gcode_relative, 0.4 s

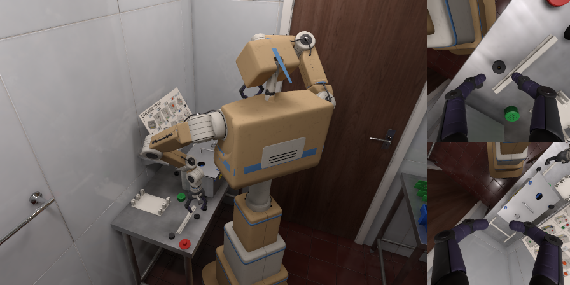R 349 -117 578, 0 0 -100, 9 100 0, 33, tips 0 -25 130, 0 24 130. L 177 265 71, 0 0 -100, 1 100 0, 46, tips 0 31 146, 0 -31 147. Base. Camera -800 577 1173, 77 -32 -55, -39 -92 0

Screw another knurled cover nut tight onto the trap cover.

T1 G91 G1 X0.0 Y0.0 Z0.0 A0.0 B0.0 C0.0 S32.4
T2 G91 G1 X-0.2 Y0.8 Z-15.5 A0.0 B0.0 C0.0 S46.3
